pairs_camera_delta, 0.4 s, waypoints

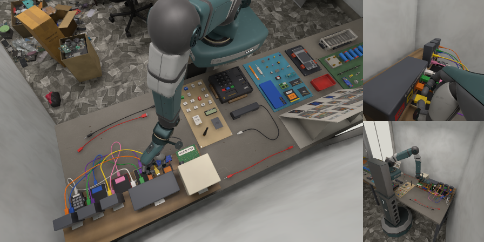R -101 202 750, 20 79 58, -91 37 -20, 4, tips 17 33 107, 20 58 108, 7 45 62. Base. Camera 1690, 3 -38 -93

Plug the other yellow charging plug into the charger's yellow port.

position x=+0 y=+3 z=-1 rotation rx=+1.3 ry=+0.6 rz=-0.1 grip=-4 thumb thumb_x=+1 thumb_y=+12 thumb_z=-7 index index_x=+1 index_y=-10 index_z=-6 middle middle_x=+0 middle_y=+0 middle_z=+0 | base forward=+0 left=+0 turn_left=+0.0
